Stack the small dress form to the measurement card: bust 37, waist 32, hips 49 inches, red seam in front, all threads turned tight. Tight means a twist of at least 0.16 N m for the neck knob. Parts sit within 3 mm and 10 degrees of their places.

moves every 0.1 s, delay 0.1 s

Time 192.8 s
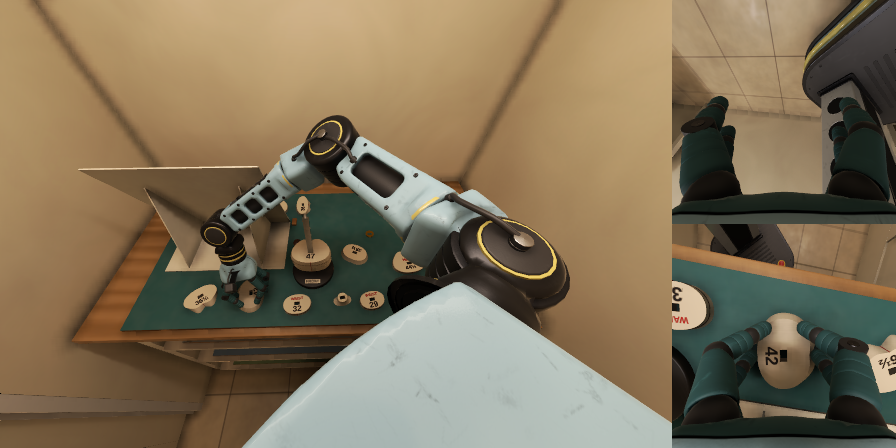C552 R443650308507594467403500477023t519481630i519520630m481539631r481461631e502557334 L475746156539590480507518598112t519566631i519434631m481434631r481566631e452620173 E454550

hold
R504500495500497500500t500501500e498497499
R507500490500493500500e497496499
R511500485499489500500e497496498
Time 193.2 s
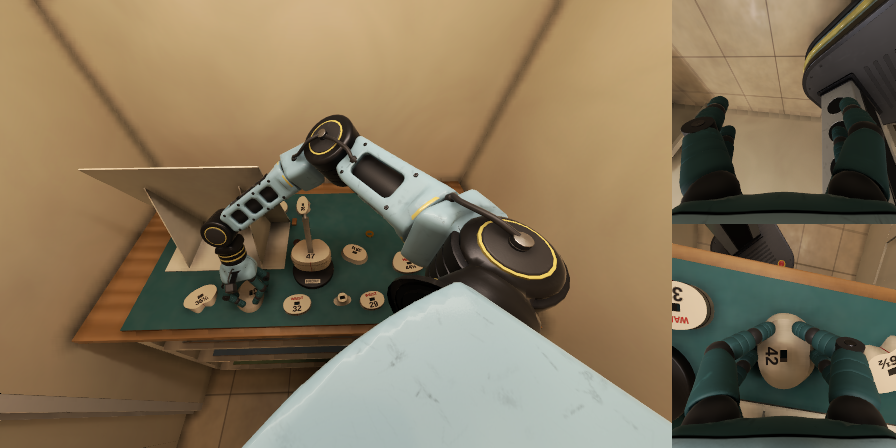C552 R443650307508594467403499475015t519484629i519516629m481538631r481462631e502556333 L475746155539590480507518598112t519566631i519434631m481434631r481566631e452620173 E454550

R513500482499486499500
R513500482499484499500
R512500483500483499500
R512500485500482499500
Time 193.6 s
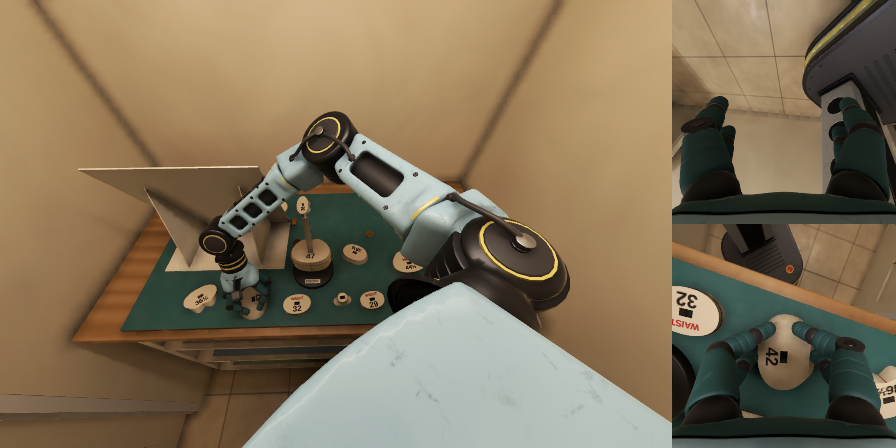C552 R447650302513594468408499462015t519484629i519516629m481538631r481462631e502555333 L475746156539590480507518598112t519566631i519434631m481434631r481566631e452620173 E454550

R512500485500482499500
R512500485500482499500
R512500485500483500500
R512500484500483500500
